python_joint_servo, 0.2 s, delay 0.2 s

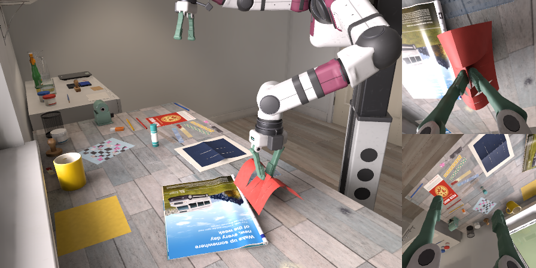R joints 89 2 34 -157 108 -146, 572 31 393, 11 13 -99, 13 98 15, 100. L joints -28 70 96 -114 62 -57, 220 475 85, 4 6 -100, -83 -56 -7, 2. Torso joints 808. Camera 162 1209 513, 27 -88 -39, -96 -28 -5
right.servo_j([1.550, 0.042, 0.590, -2.741, 1.883, -2.551])
right.gripper.move(0.100)
left.servo_j([-0.496, 1.225, 1.669, -1.994, 1.085, -0.997])
left.gripper.move(0.002)
torso.move(0.808)

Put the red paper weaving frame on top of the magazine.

right.servo_j([1.549, 0.043, 0.591, -2.742, 1.885, -2.551])
left.servo_j([-0.191, 1.118, 1.385, -2.099, 1.189, -1.265])
left.gripper.move(0.005)
